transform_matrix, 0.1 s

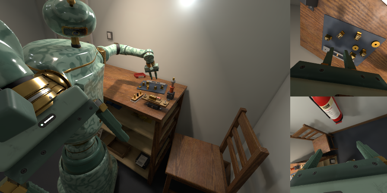R 327 -454 328, 58 -4 -81, -44 -85 -27, 110. L 463 485 110, 30 18 -94, -95 19 -26, 31. Base. Camera 390 -574 532, 1 86 -50, 100 3 6
right matrix: 0.685 -0.442 0.579 0.327 -0.519 -0.854 -0.039 -0.454 0.512 -0.274 -0.814 0.328; gripper: 0.110
left matrix: -0.129 -0.946 0.297 0.463 -0.965 0.189 0.183 0.485 -0.229 -0.263 -0.937 0.110; gripper: 0.031
base: 0.000 0.000 0.000

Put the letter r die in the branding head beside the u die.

right matrix: 0.685 -0.443 0.579 0.327 -0.519 -0.854 -0.039 -0.453 0.512 -0.273 -0.814 0.327
left matrix: -0.344 -0.936 0.071 0.429 -0.935 0.349 0.061 0.532 -0.082 -0.046 -0.996 0.097
